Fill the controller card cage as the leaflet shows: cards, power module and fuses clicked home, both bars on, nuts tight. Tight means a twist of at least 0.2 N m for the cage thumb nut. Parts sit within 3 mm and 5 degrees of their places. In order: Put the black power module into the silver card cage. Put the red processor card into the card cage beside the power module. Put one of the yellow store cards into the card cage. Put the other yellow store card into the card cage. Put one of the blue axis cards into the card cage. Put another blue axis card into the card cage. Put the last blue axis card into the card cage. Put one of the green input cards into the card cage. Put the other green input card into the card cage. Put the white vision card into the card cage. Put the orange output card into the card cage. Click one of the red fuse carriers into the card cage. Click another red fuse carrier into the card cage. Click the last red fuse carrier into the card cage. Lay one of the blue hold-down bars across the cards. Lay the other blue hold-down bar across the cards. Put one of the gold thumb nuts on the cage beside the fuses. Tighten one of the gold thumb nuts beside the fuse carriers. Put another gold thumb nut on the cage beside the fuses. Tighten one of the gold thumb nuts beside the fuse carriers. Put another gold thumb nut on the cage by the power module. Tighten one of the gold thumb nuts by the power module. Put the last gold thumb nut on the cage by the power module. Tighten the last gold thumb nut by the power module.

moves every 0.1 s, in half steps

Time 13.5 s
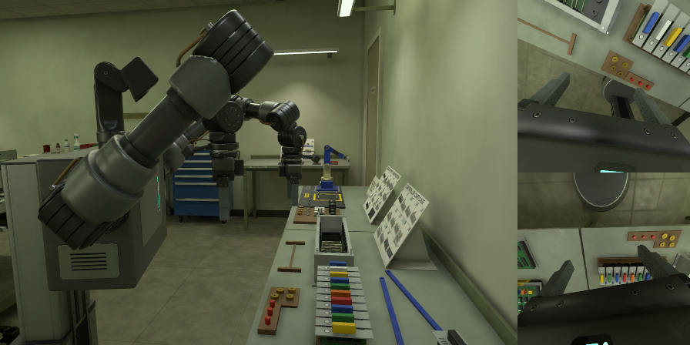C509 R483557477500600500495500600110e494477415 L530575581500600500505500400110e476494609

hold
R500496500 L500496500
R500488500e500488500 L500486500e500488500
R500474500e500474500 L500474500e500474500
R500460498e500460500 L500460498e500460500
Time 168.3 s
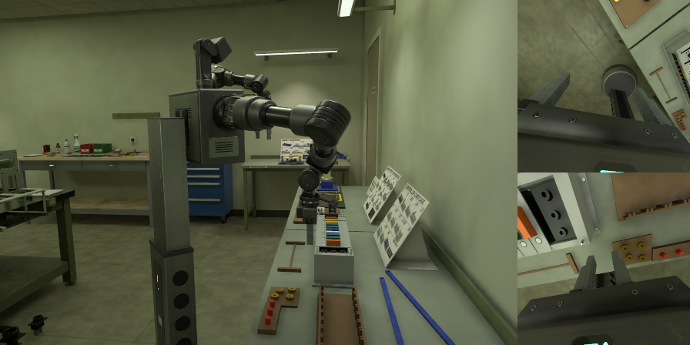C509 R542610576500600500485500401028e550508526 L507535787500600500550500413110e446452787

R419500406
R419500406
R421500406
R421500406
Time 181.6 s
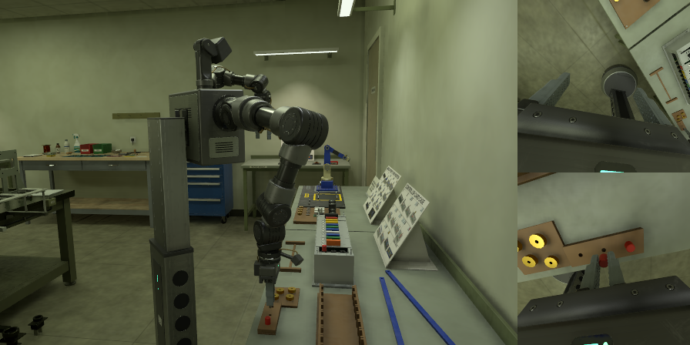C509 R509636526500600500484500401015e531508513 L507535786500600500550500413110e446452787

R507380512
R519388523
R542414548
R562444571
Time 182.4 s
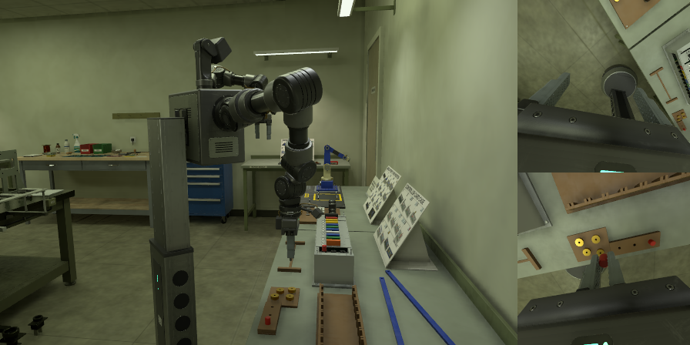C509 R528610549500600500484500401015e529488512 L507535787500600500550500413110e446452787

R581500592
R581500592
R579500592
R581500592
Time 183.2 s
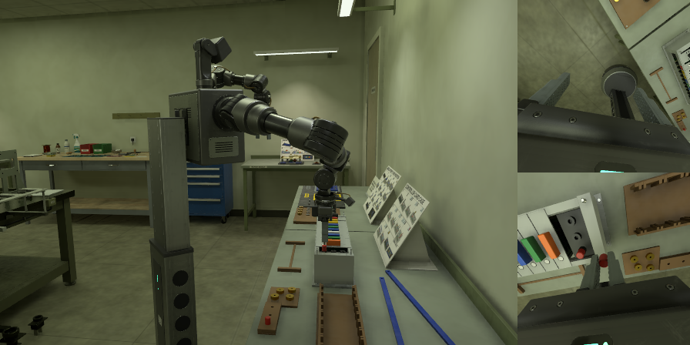C509 R560610586500600501484501401015e550521529 L507535787500600500550500413110e446452787

R555524563e553526567
R532540536e532516544
R511536513e515506521
hold
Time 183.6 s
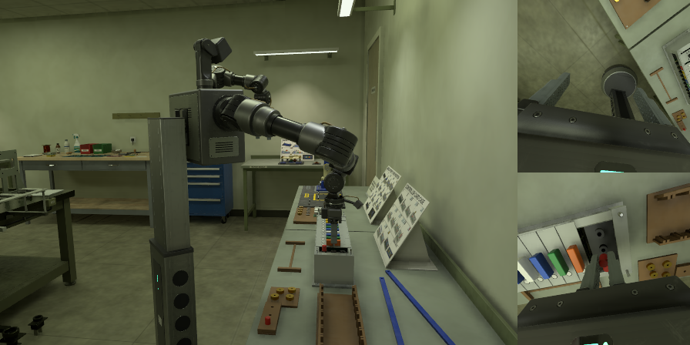C509 R568616595499600499485499401015e558525540 L507535787500600500550500413110e446452787

R500502498
hold
hold
R500508500
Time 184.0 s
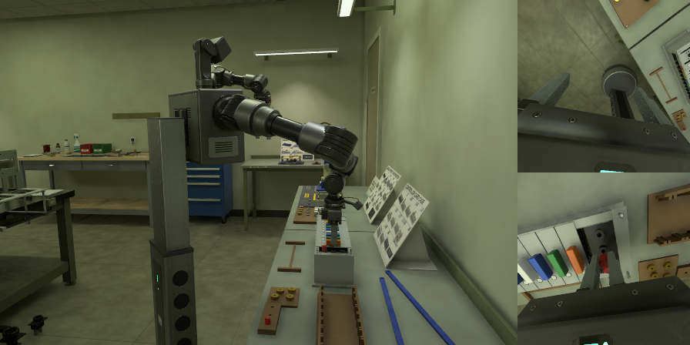C509 R568617595500600500485500401015e558525540 L507535787500600500550500413110e446452787

R500516500
R498522498
R500520498
R500520500
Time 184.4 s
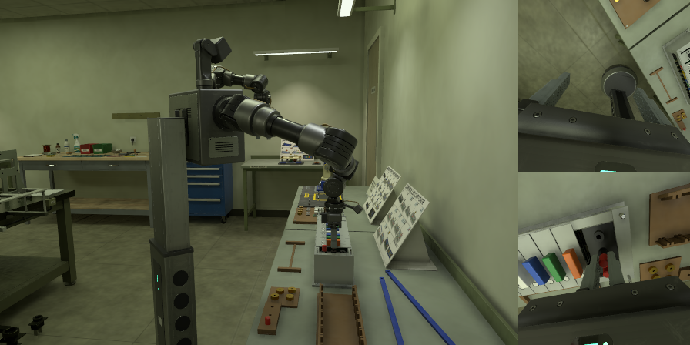C509 R568620595500600500485500401015e558527540 L507535787500600500550500413110e446452787

R500520502
R500528502
R500534500
R500532500
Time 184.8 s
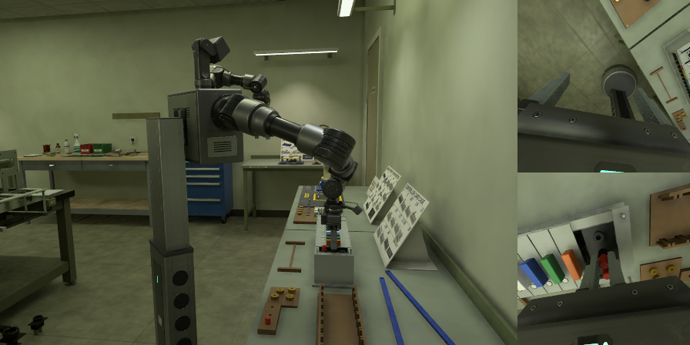C509 R567622595501600499485499401016e558528541 L506535787500600500550500413110e446452787

hold
hold
hold
R502524500
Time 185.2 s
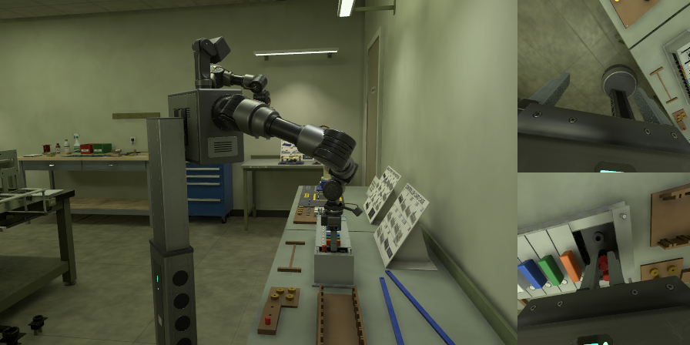C509 R567622595500600500485500401015e558528541 L506535787500600500550500413110e446452787

R502528500
hold
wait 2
R502528500
R502530500
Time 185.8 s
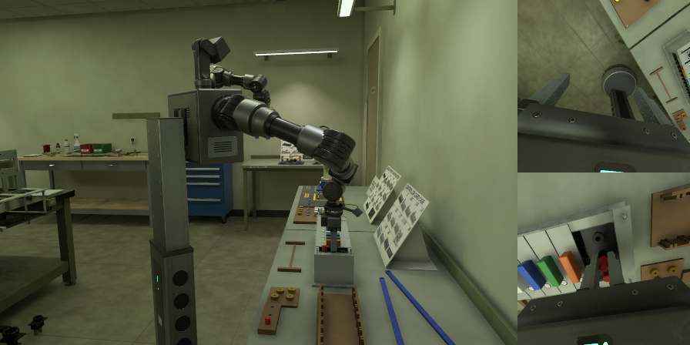C509 R567623595500600499485499401015e558528541 L506535787500600500550500413110e446452787

R502532500
hold
hold
R502520500
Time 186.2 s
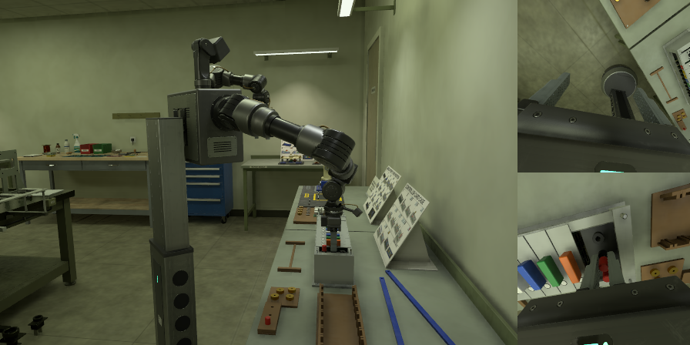C509 R567623595501600499485499401015e558528541 L506535787500600500550500413110e446452787

R502508500
R502502500
R502496500
R500494502500500506500
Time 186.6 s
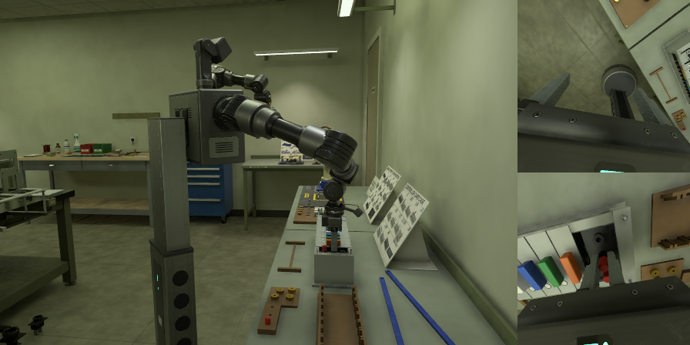C509 R568623595499600500485500401015e558528541 L507535787500600500550500413110e446452787

R496494504501500514500
R498498504501500514500
hold
hold
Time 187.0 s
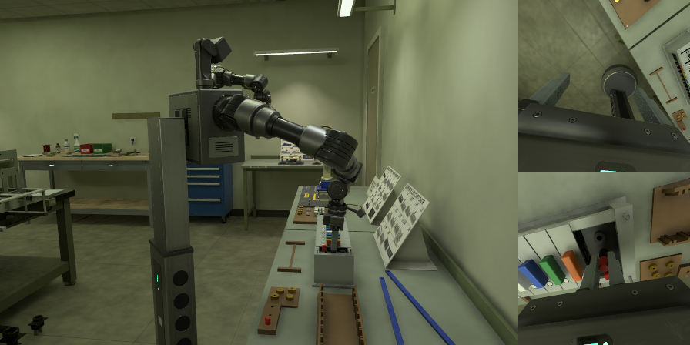C509 R567622595492600500485499401015e559528542 L507535787500600500550500413110e446452787

hold
hold
hold
hold
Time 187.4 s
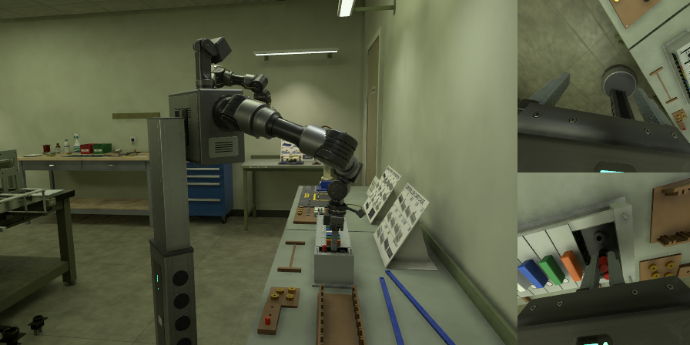C509 R567622595492600500485499401015e559528542 L507535787500600500550500413110e446452787

R498500498
hold
hold
hold
R500502500
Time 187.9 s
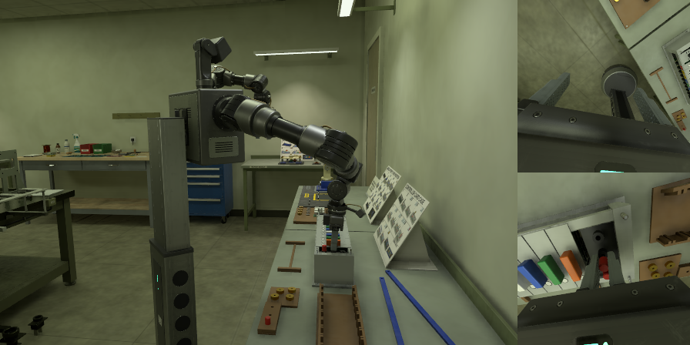C509 R567622595492600500485499401015e559528542 L507535787500600500550500413110e446452787

R500506500
R500510500
R500514500
hold
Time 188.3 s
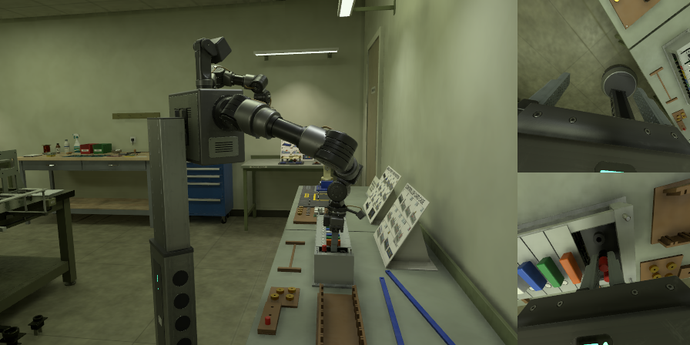C509 R567624595492600500485499401015e559529542 L507535787500600500550500413110e446452787

hold
hold
hold
R498502498500500500510
R498502498500500500506
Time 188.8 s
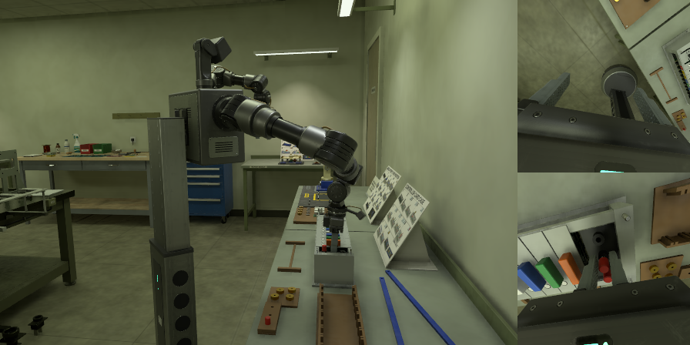C509 R567624595493600500485499401025e559529542 L507535787500600500550500413110e446452787

R500500500
hold
R500496502500500498500
R500490500500500492500
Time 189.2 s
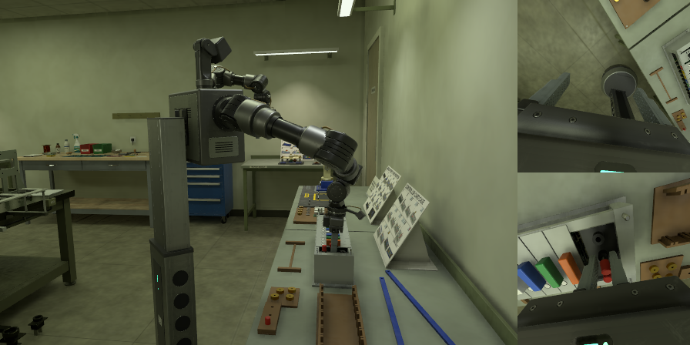C509 R567624595494600500485499401021e559529542 L507535787500600500550500413110e446452787

R500482500499500486500
R500486500499500488500
hold
hold
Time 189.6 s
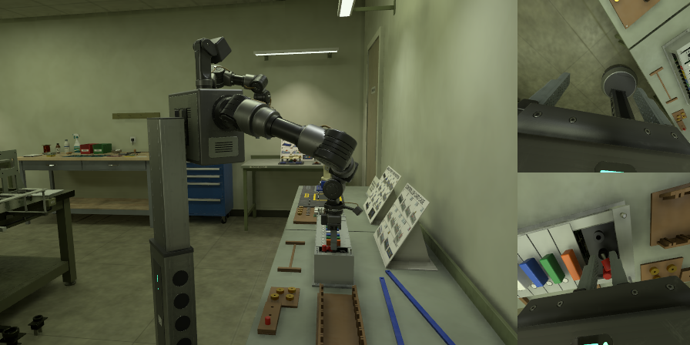C509 R567621595500600500485500401021e558528540 L507535787500600500550500413110e446452787

R500500500
hold
R498500500500494500500
R494500500500484500500
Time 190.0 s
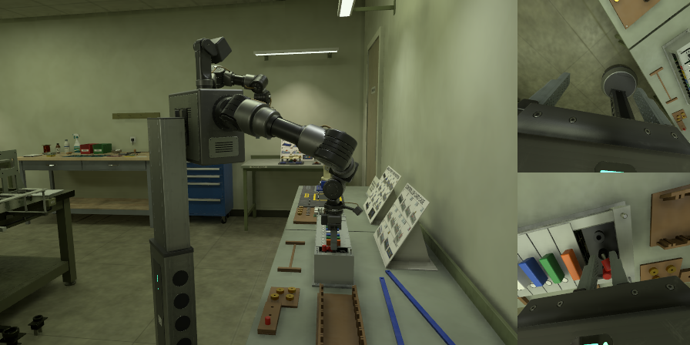C509 R567621595500600500487500401021e558528540 L507535787500600500550500413110e446452787

R490500500500474500500
R488500501500470500500
R488502501500470500500
R488502503500470500500
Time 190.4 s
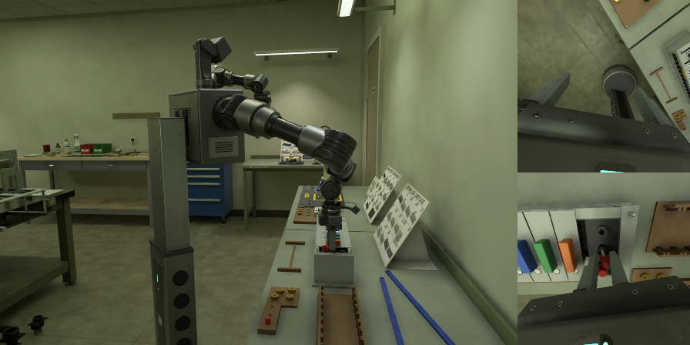C509 R565622595500600500507500400021e558528540 L507535787500600500550500413110e446452787

R490500502500476500500
hold
R498500500502496500500
hold
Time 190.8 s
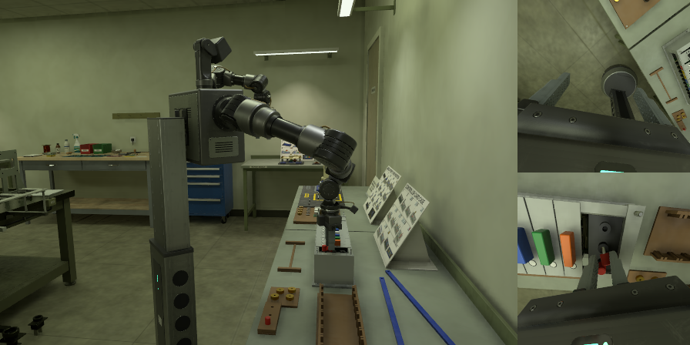C509 R564622595500600500516500401021e557528540 L507535787500600500550500413110e446452787

R500500500500500500500
hold
hold
hold
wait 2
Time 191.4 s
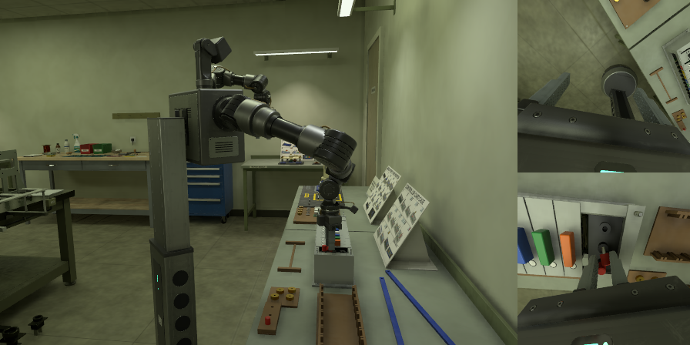C509 R564622595500600500516500401021e557528540 L507535787500600500550500413110e446452787

R498502500500500500497
R498502500500500500496
hold
R498500502500500500497
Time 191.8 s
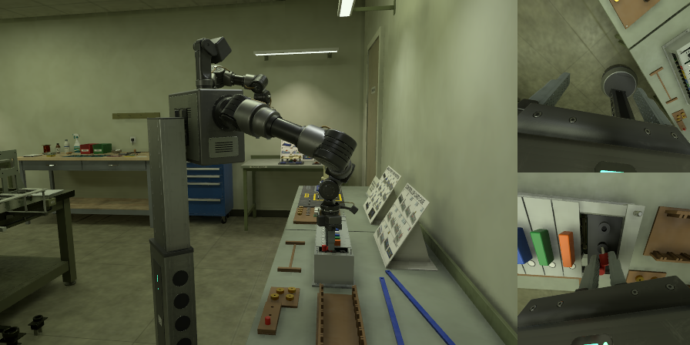C509 R564622595500600500516500401017e557528540 L507535786500600500550500413110e446452787

hold
hold
hold
R500500500
hold
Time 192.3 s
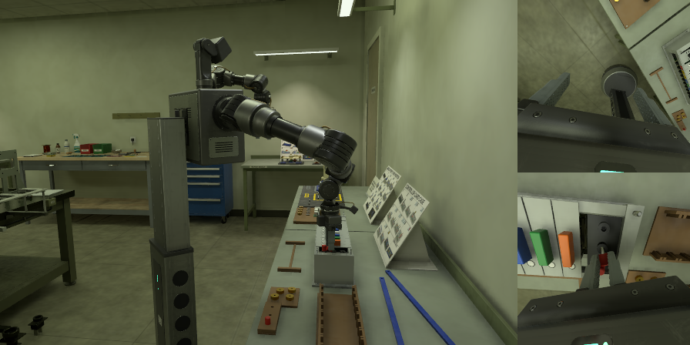C509 R564622595500600499516499401016e557528540 L507535787500600500550500413110e446452787

R500500498
hold
hold
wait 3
R502500498
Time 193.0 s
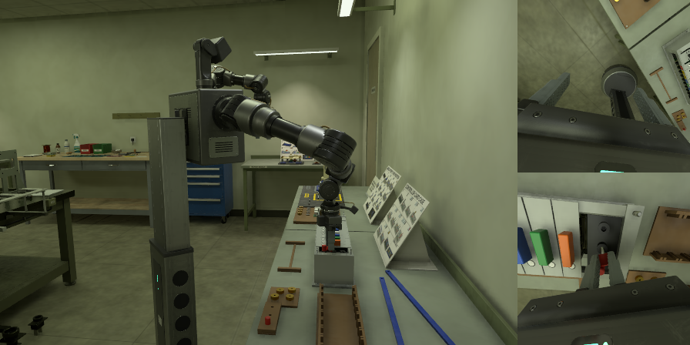C509 R564622595500600500516500401016e557528540 L507535787500600500550500413110e446452787

hold
hold
R502500498500500500492
R500500498500500500492
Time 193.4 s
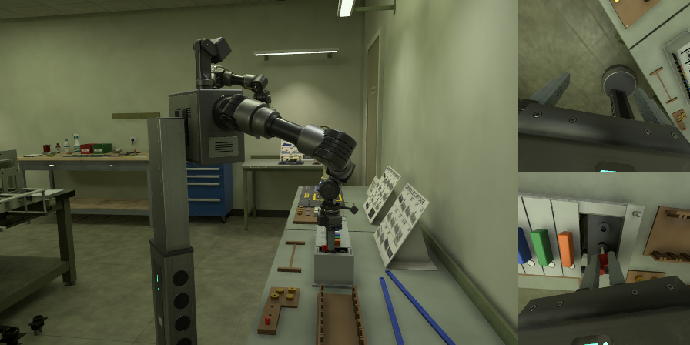C509 R564622594500600500516500401015e557528540 L507535787500600500550500413110e446452787

R500500498500500500492
hold
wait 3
R502486500
R502472500500502500500
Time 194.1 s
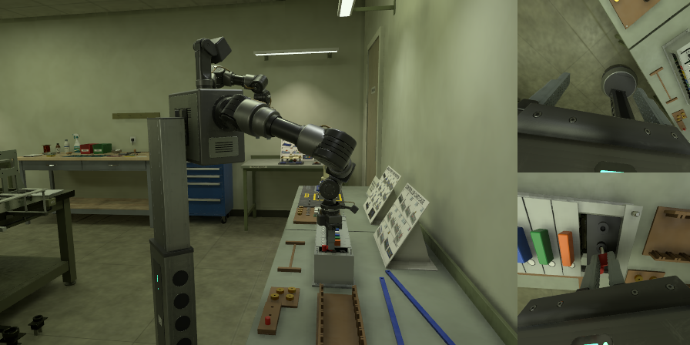C509 R564620594500600500516500401015e557527539 L507535787500600500550500413110e446452787

R500470500504508506500
R498482500507514512500
R498492500511522519500
R498498500513526523500
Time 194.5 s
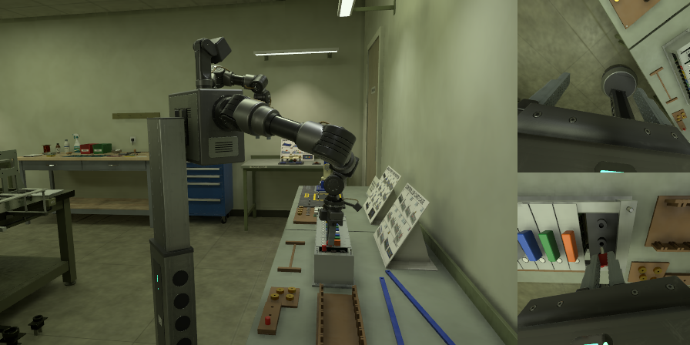C509 R564617594491599506504506400015e556524537 L507535787500600500550500413110e446452787

R500500498515530525500
R500500498517530525500
R500498500517530525500
R498498500515530525500
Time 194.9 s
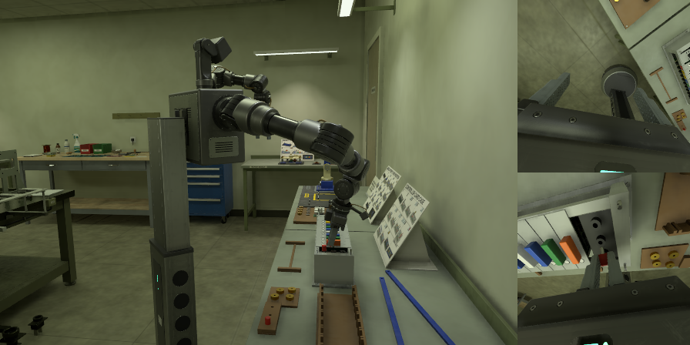C509 R564617594476595520482516403015e554523534 L507535787500600500550500413110e446452787

R498498502515530525500
R500498500515530523500
R502498500515530523500
R502496500515530525500
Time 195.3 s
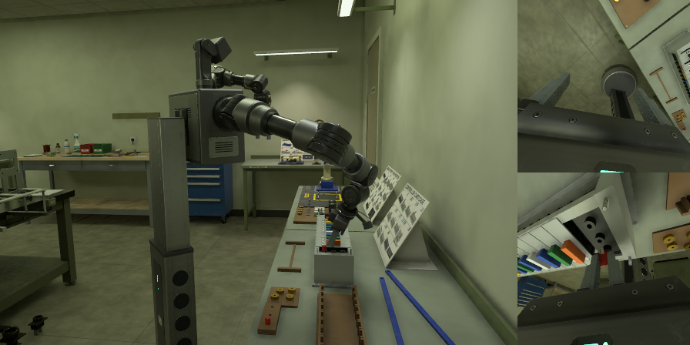C509 R564617594467588535459520411015e552522531 L507535787500600500550500413110e446452787

R502496502517530525500
R502496502515530525500
R502498500515530525500
R504496502515530525500
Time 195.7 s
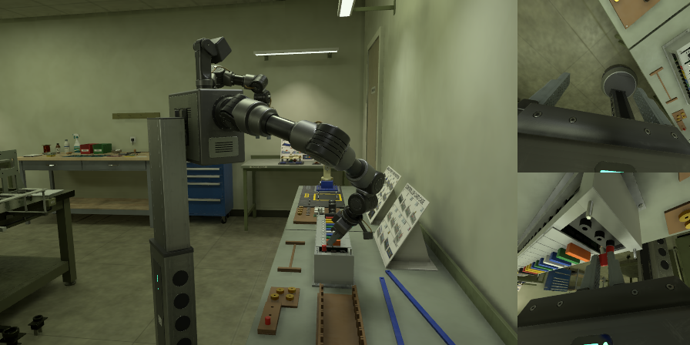C509 R564616594461577551438520424015e550523530 L507535787500600500550500413110e446452787

R504496500515530525500
R504496500515530525500
R504496500515530525500
R504496500515530523500
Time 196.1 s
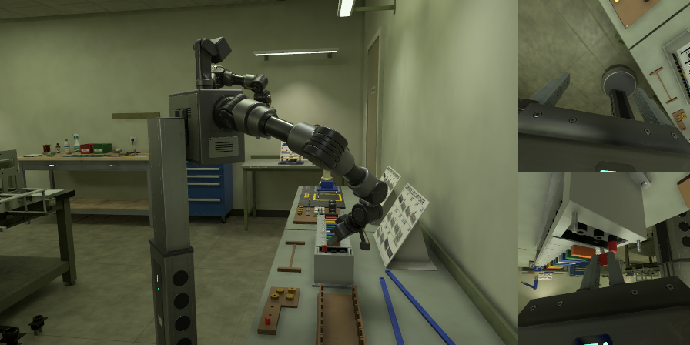C509 R565615594461563567421515440015e548525529 L507535787500600500550500413110e446452787

R506496500515532523500
R506496500517532525500
R508496500517530525500
R506496500515528523500
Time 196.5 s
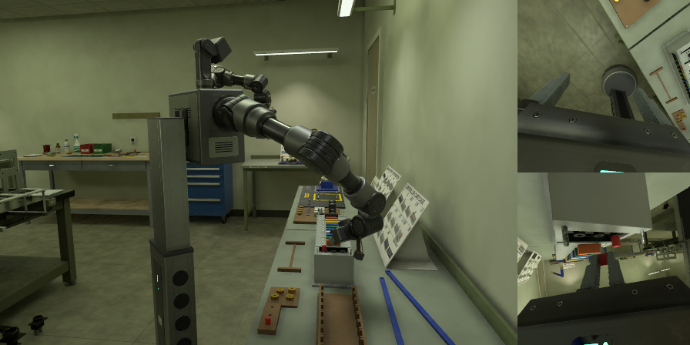C509 R567614594467549581409506459015e545528527 L507535787500600500550500413110e446452787

R506500500511522519500
R504508500509516514500e490512498
R502518502504510506500
R500522500502504502500
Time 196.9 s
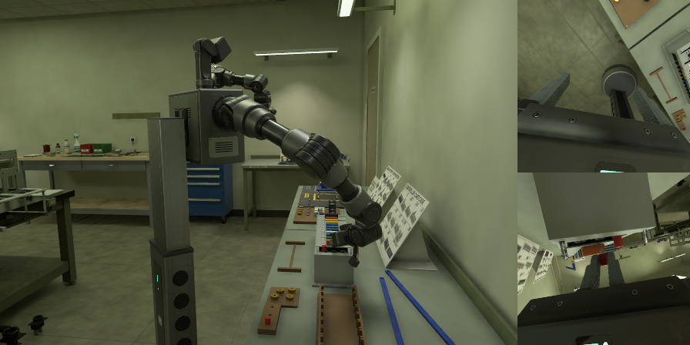C509 R567616594472543586405500469015e543531527 L507535787500600500550500413110e446452787

R500518500
hold
hold
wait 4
R500498502
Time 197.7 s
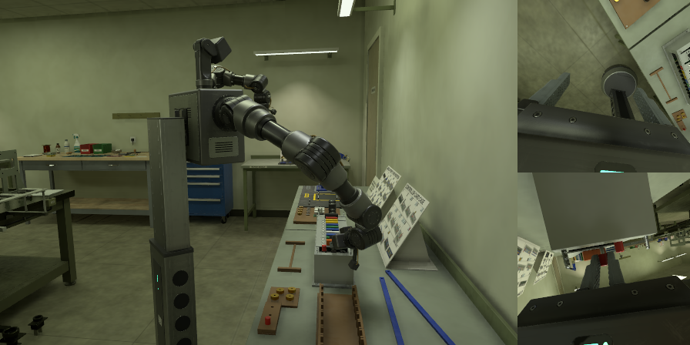C509 R568618594472543586405500469015e543533528 L507535787500600500550500413110e446452787

hold
hold
hold
R498504502
R498508502
